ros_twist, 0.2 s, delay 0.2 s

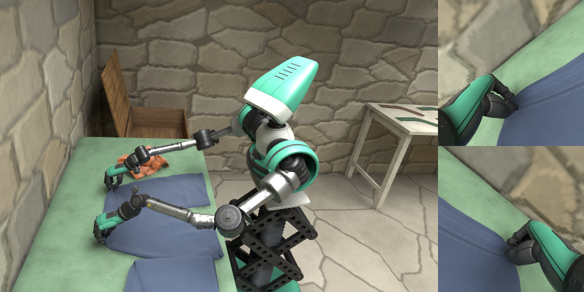R 713 -153 820, 18 1 -98, 98 0 18, 0, tips 15 40 124, 22 52 126, 3 48 125, -13 47 121, -28 48 109. L 717 151 823, 18 0 -98, -98 0 -18, 0, tips 16 -38 125, 21 -52 126, 7 -49 126, -12 -47 122, -28 -49 109. Base. Camera 562 1128 1750, -22 -86 -47, -98 19 11

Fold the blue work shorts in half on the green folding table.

right_twist: {linear: {x: 0.000, y: 0.000, z: 0.000}, angular: {x: 0.00, y: 0.00, z: 0.00}}
right_gripper: {position: 0.022}
right_thumb: {thumb_x: -0.018, thumb_y: -0.204, thumb_z: 0.055}
right_index: {index_x: 0.007, index_y: 0.161, index_z: 0.025}
right_middle: {middle_x: 0.002, middle_y: 0.109, middle_z: 0.016}
right_ring: {ring_x: -0.001, ring_y: 0.071, ring_z: 0.001}
right_little: {little_x: 0.004, little_y: 0.103, little_z: -0.004}
left_twist: {linear: {x: 0.000, y: 0.000, z: 0.000}, angular: {x: 0.00, y: 0.00, z: 0.00}}
left_gripper: {position: 0.021}
left_thumb: {thumb_x: -0.019, thumb_y: 0.214, thumb_z: 0.064}
left_index: {index_x: 0.004, index_y: -0.161, index_z: 0.031}
left_middle: {middle_x: 0.002, middle_y: -0.112, middle_z: 0.019}
left_ring: {ring_x: 0.004, ring_y: -0.070, ring_z: -0.004}
left_little: {little_x: -0.001, little_y: -0.085, little_z: -0.004}
cmd_vel: {linear: {x: 0.000, y: 0.000}, angular: {z: 0.00}}
